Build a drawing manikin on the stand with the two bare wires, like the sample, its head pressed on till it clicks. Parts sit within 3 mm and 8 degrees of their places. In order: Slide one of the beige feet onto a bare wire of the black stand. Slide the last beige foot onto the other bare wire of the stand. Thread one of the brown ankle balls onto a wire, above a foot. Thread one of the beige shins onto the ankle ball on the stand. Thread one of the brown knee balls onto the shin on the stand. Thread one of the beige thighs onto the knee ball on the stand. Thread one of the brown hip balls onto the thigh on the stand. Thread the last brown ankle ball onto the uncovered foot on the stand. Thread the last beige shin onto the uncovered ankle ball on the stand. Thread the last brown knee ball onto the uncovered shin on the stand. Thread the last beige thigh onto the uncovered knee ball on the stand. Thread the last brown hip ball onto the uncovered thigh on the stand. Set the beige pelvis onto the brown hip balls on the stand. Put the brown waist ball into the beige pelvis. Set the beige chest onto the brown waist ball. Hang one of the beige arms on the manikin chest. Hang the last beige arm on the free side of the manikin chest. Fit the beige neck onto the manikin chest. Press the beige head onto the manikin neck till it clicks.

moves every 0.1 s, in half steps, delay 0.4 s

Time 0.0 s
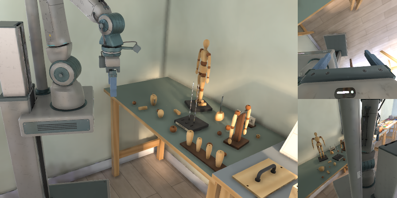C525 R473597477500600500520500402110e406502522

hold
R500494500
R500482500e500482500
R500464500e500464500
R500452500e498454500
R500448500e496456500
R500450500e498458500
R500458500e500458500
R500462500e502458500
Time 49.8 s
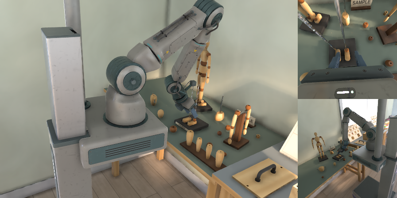C525 R562655550550581531555498416046e555526506

R512498429500538498500
R515498427500538498500
R513500427500538498500
R511500427500538498500
R513500427500538498500e513504474
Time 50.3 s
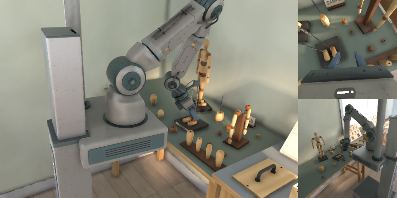C525 R563652533555582513525498403046e554522501

R511498427501538496500e514504472
R511500427501538496500e513504474
R511500427498538498500e511502476
R511500427498538498500e509500473
R510502429499538496500e512502472
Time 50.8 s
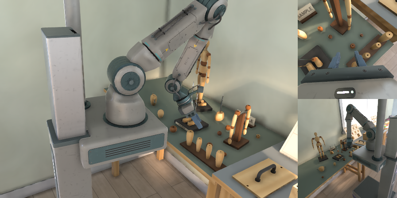C525 R566651514558582494491499400046e556521496

R508506430499536496500
R507520446500528498500
R505530464500518500500
R501524484
hold
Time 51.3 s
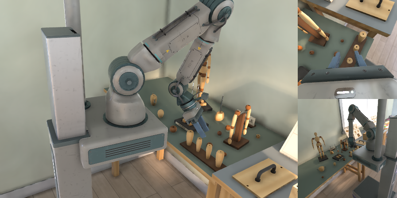C525 R569651494555580474457500410046e559522488

hold
hold
hold
hold
hold
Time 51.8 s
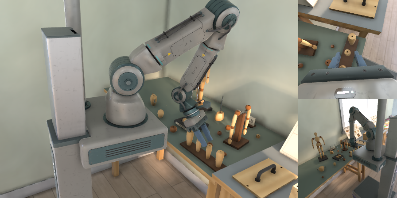C525 R570656486551579466444500417046e563527486

R509518494
R516534489498500498500
R521542486
R519536487
R510522492
R503508496
hold
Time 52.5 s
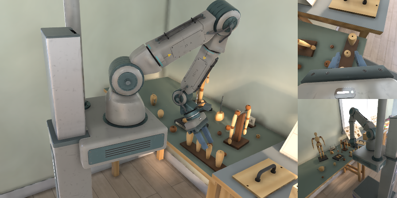C525 R571660485551579466445500417046e566531486

R500500500500500500468
R500500500
hold
hold
hold
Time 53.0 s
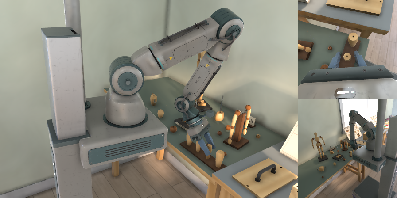C525 R574665483552578466444500417044e569536485

hold
R500476500500500500490
R499452504e476448487
R498436518500492500500
R499434535500484500500
R497434555500474500500
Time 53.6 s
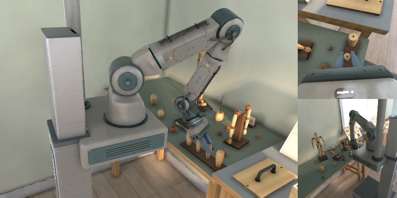C525 R574664483552579466444500417021e569536485

R496438571500466500500
R497440577500464500500
R498442579500464500500e442444505
R496442579500462500500e441446498
R495440576500462500500e438448496
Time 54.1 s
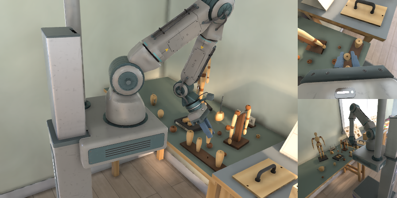C525 R573648492556579473457500410021e558520485

R495440576500462500500
R494440578500464500500
R494440578500464500500
R494440578500464500500
R494442578500462500500
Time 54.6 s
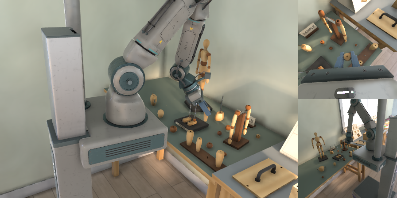C525 R572632513562578493490500401021e542505487

R494442578500462500500
R493440576502464500500
R493440578502464500500
R493440576500464500500
R494448572500464500500
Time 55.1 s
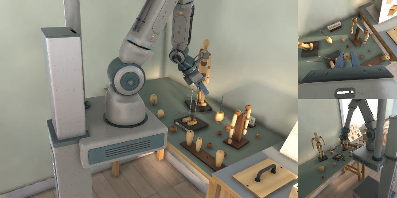C525 R571617533560579514523499403021e525494485

R493474554500472500500e499500496
R495504534500482500500
R501512516
hold
hold
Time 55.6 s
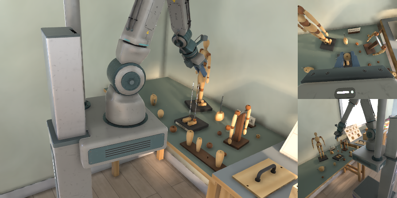C525 R569602553553579532553499415021e513489483

hold
hold
hold
hold
R500502500
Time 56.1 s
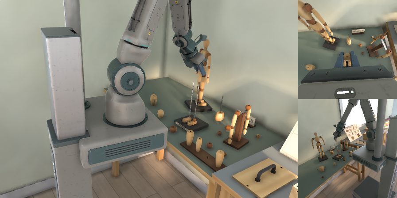C525 R569604556551579535557499418021e517490483

R500504498
R500508498
R500510498
R500512498
R500510498
R500510500
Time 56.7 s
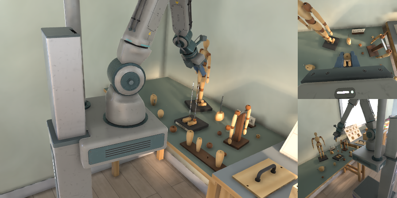C525 R569604556551579535557499418021e517490484

R500512500
R500512500
R500512500
R500510500
R500510500
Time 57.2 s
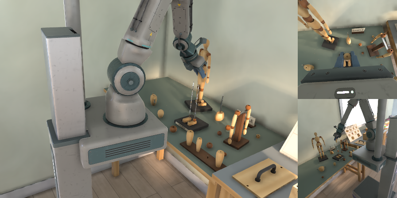C525 R569607556551579535557499418021e520491484

R500506498
hold
R500500500
hold
hold
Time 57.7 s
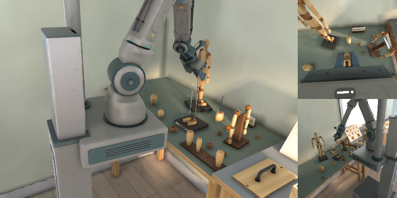C525 R569610556551579535557499418021e523493485

R500524500
R500552498
R500578498
R500586498
R500592498e592574529
R500594498e588582528
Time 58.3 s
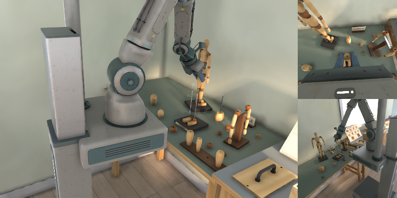C525 R569613556551578535557499418021e525494486

R500594498e580586528
R498590498e570586528
R500580498e556578526
R500568498e541566520
R498548498e526546513
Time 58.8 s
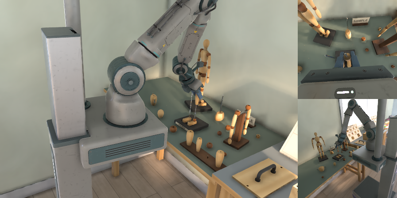C525 R569637556551579535557500418021e547511493

R500528498e515528507
R500512498e508512502
Re504504501
hold
hold
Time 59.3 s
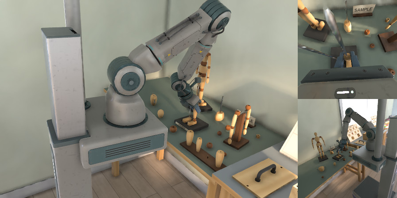C525 R569654556551579535557500418021e561530499

R500500500500500500500
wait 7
R500500500500500500510
R500500500500500500508
hold
hold
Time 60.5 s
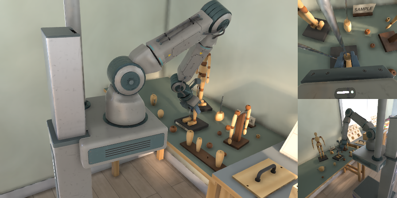C525 R569655556551578535557500418021e562531499

hold
hold
R488482489498500502500
R476466477498500502516
R473454460
R485456444500504500500
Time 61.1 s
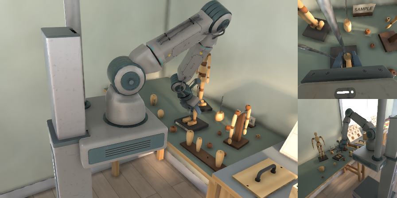C525 R569655556551578535557500418029e562532500

R516476432500506500500e499470445
R545504427500508500500e521498435
R567526430500508502500
R573536441500510502500
R574546468500510500500
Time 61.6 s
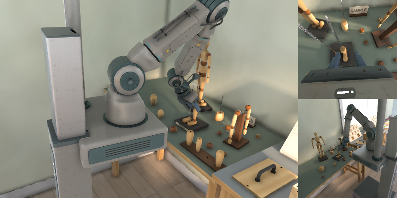C525 R565646546551579534556499417045e557522495

R575556491500510500500
R573562511500508500500
R565560521500508500500e532562513
R547552520
R532540515
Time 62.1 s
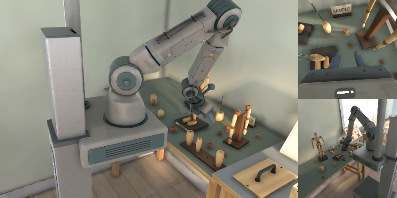C525 R582654532553579530549500413045e564526481

R515522507500502500500
hold
R498500500500500500500
hold
hold
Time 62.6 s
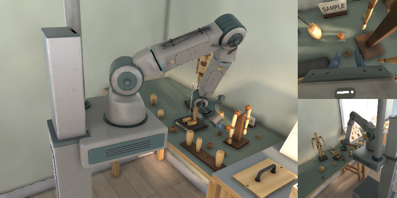C525 R596668536554579527545500411045e571541483

hold
hold
R505512503
R511524506
R513530507500500498500
R511526506
